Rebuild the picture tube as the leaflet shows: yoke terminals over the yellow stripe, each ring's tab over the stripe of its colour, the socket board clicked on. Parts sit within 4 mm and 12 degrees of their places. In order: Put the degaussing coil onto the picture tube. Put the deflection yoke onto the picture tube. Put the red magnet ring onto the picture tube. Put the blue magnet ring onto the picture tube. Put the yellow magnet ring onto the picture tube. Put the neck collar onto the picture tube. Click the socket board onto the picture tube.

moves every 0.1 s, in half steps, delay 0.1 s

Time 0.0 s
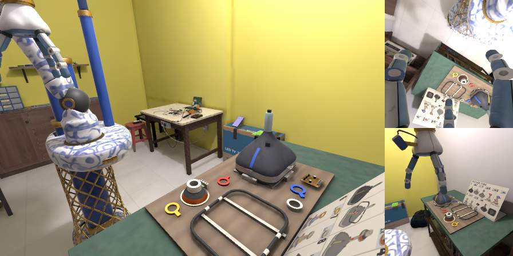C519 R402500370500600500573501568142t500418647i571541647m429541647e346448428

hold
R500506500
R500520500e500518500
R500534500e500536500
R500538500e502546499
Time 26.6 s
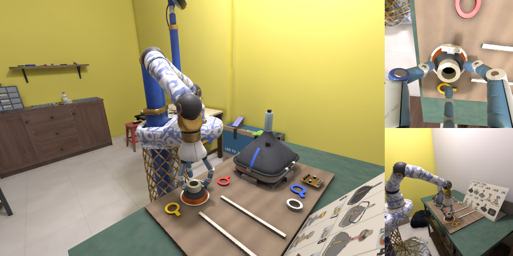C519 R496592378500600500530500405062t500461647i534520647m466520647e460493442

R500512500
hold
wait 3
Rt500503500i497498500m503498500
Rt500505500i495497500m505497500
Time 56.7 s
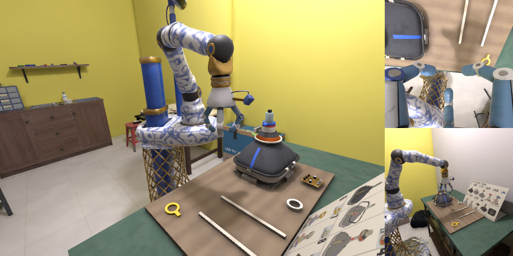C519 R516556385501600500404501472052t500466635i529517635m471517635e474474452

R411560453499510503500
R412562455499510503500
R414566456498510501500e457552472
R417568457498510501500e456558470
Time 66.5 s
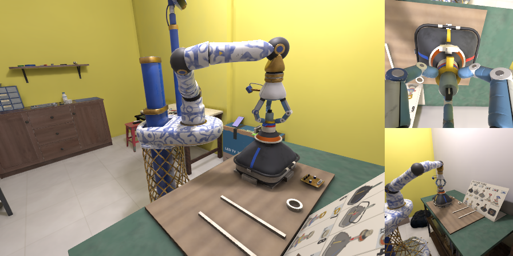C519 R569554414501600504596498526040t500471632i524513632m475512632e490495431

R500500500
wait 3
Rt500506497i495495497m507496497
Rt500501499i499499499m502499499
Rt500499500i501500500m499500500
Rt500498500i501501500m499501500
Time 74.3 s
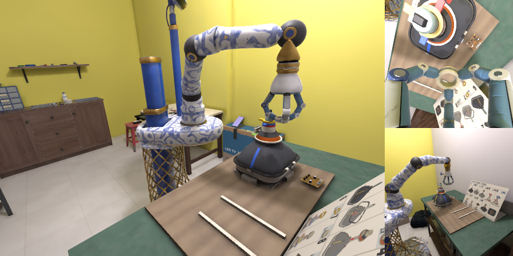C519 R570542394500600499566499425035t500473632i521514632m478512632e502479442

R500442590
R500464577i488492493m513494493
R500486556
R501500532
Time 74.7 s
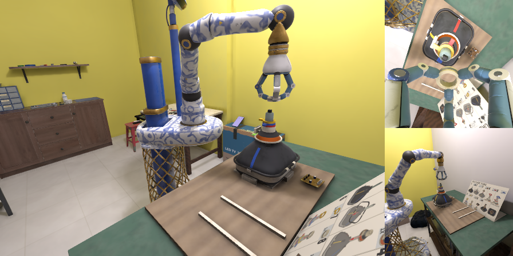C519 R569533411500600499566499425035t500473632i521514632m478512632e497471451

Rt500509496i490493495m511496495
Rt500507497i492495496m509497496
R500498500
hold
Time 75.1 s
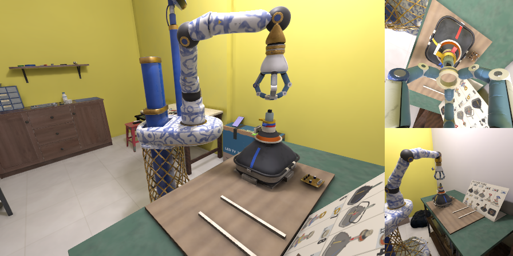C519 R569533414500600500566500425036t500473632i522514632m479513632e497470452

Ri491494495
R500502500
R500510500
R499522498501500502500
R499538498
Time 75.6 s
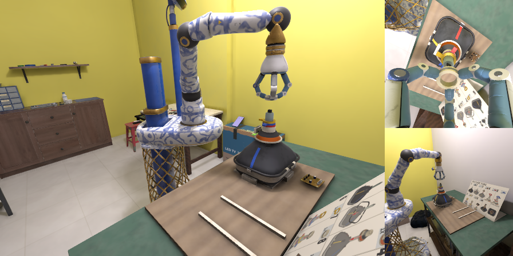C519 R569534414500600500566500425036t500473632i522514632m479513632e497471451

R498550501
R498546501
R498534501t500508496i489494494m510495495
R500528500t500509496m511495495
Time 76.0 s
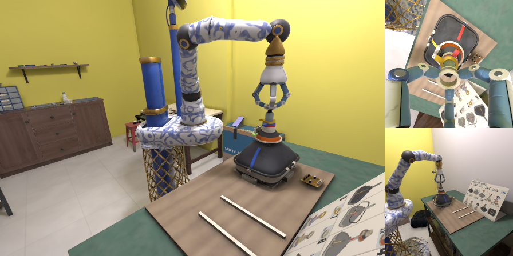C519 R569543414499600500566501425036t500473632i522514632m479513632e497473449

R500526500
R500528500
R500530500i489493493
R499526498
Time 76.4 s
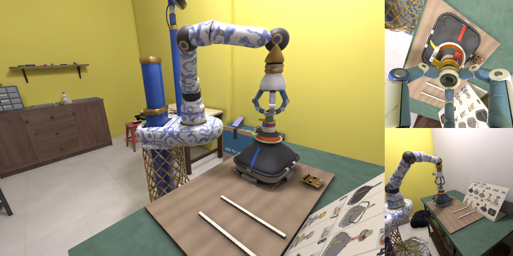C519 R569549414499600501566501425036t500474632i521514632m479514632e497474447

R500520500
hold
hold
R500500500t500509495i488493493m512494493
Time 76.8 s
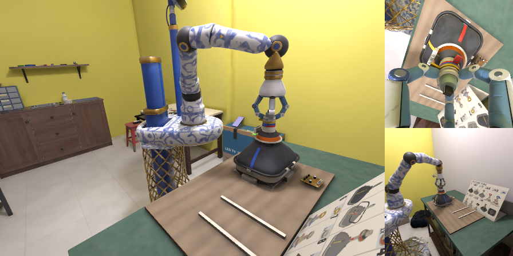C519 R569553414499600500566501425035t500474632i521514632m479514632e497475446

hold
Rt500507497i491495495m509495495
Rt500502499i497498499m503498499
Rt500499500i501500500m500500501
Rt500498500i501500500m499501500
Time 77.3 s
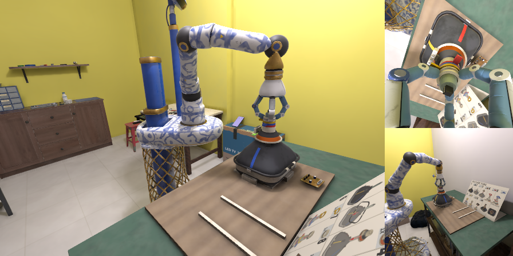C519 R569553414499600500566501425038t500473632i523515632m478514633e496475446

Rt500498500i501501500m499501500
Rt500498500i502501500m498501500
Rt500495501i505502501m495503501
Rt500495502i506502502m494503502
Ri504501502m495502502
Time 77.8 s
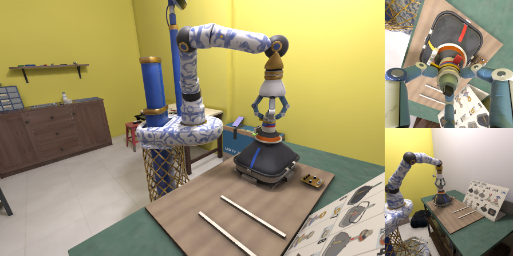C519 R569553414499600500566501425047t500468633i527517633m474517633e496475446

R500500500t500499501
R500498500
R500490500
R500478500
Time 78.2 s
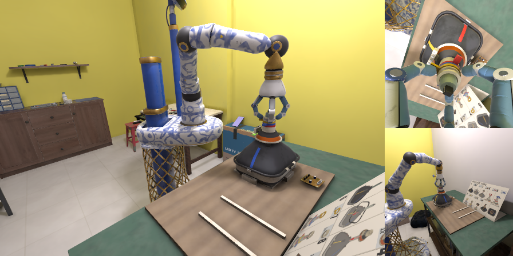C519 R569552414499600500566501425051t500467634i529517635m471517635e496475447

R500462500
R502450499
R510442492500502500500
R521446483500508500500
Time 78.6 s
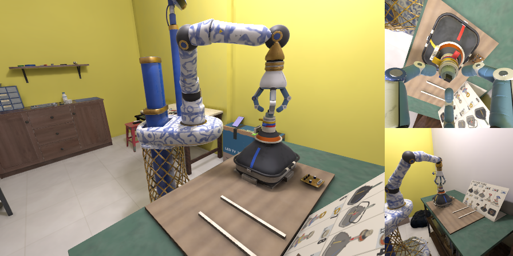C519 R570542413500600500566500424051t500467634i529517635m471517635e497473449

R542474465500520500500
R558510450501532502500
R568544442500544500500
R566566443498554501500
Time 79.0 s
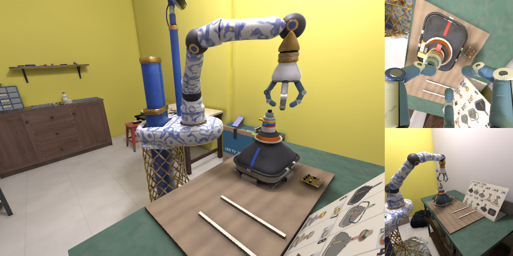C519 R580542404499600502548502412051t500467634i529517635m471517635e510480443

R560580449496560500500
R557590453496562500500
R550596457496562500500
R544600459496562500500
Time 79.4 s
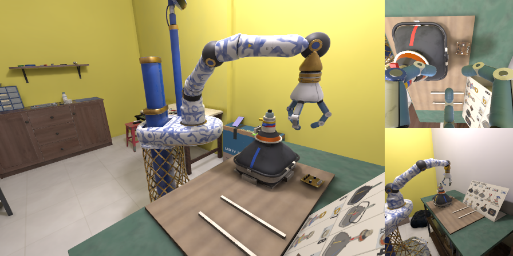C519 R592560394499600501507501400051t500467634i529517635m471517635e524494437

R538602466497560499500
R534604472497556499500
R526600477496546500500
R520590484496532500500
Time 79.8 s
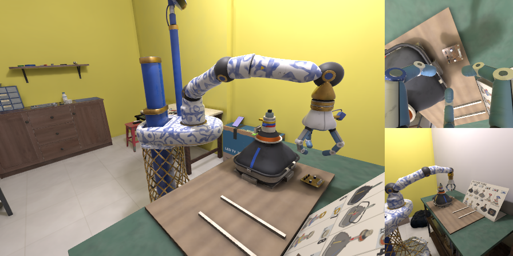C519 R599581388499600501468501405051t500467634i529517635m471517635e534508435

R511566489497518499500
R505544496
R502522499
R500508500
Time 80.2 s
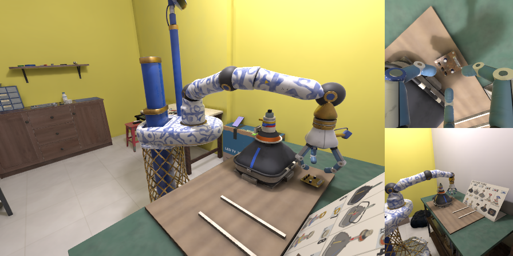C519 R600591387499600500460500408051t500467634i529517635m471517635e536514434

hold
hold
R499514498
R497530499
R497548499
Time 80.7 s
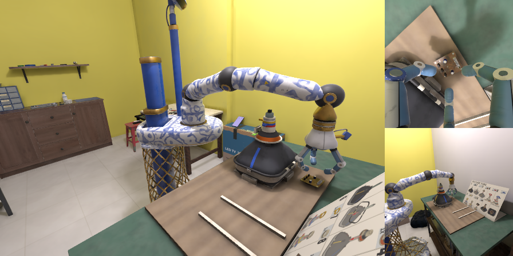C519 R600593386500600500460500408051t500467634i529517635m471517635e536516433

R498554501
R500544500
R500528500
R500514500
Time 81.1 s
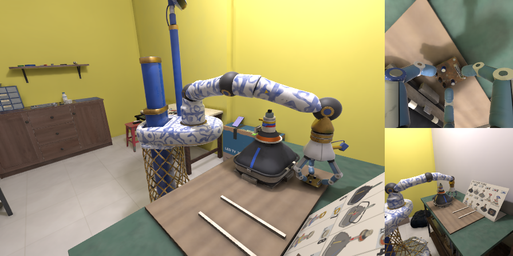C519 R600603386500600500460500408051t500467634i529517635m471517635e536520432

hold
Rm500499501
hold
Rt500503499i498498498m503497499
Rt500505499i496497498m505497499
hold
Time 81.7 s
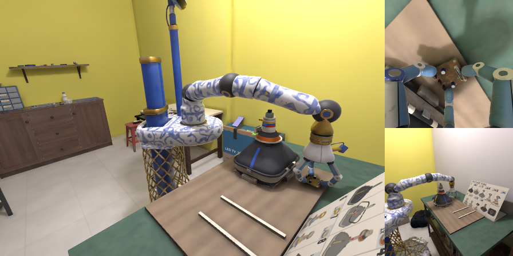C519 R600603386500600500460500408049t500468633i528517634m472517633e537520432

Rt500498501i501500500m504497500
R500504500t500498501i499499499m501499499
Rt500501500i496497498m504498498
Rt500504500i493496497m506496497
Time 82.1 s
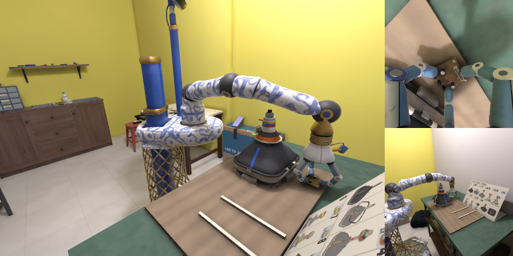C519 R600603386500600500460500408045t500469632i527516633m475515632e536520432

Ri493495497m506496497
R500500500t500504498i492495496m506496498
R498492501t500505498i491494496m506496498
R499480503
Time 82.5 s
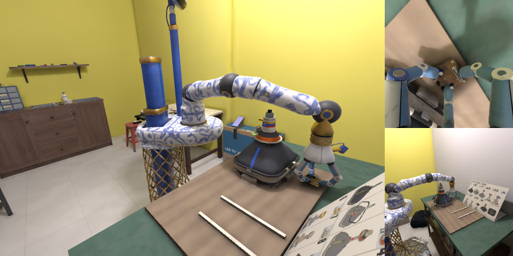C519 R600603386500600500460500408039t500472632i526514632m478511631e536520432

R499458503
R497440503500494500500
R491428505500476500500
R488426509500456500500t500502499i494497497m504500498
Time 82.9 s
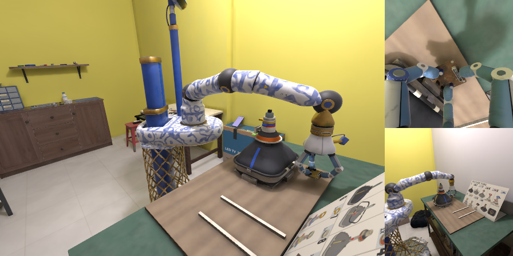C519 R599592387500600500467500406038t500473632i526514633m478511631e534513433

R489434511500446500500i493497497m505500498
R489446511503442501500t500503499m506499498
R491454510503440501500i492496496
R488458509503440501500i491496496m507498497
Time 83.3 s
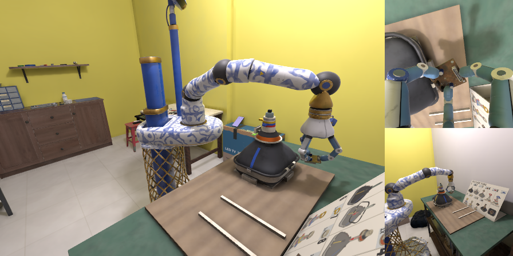C519 R597580389500600500508500400038t500473632i526514633m478511631e529506433

R489458511502440499500t500503499
R489460511500440500500
R489460511501440502500
R487460511501442502500
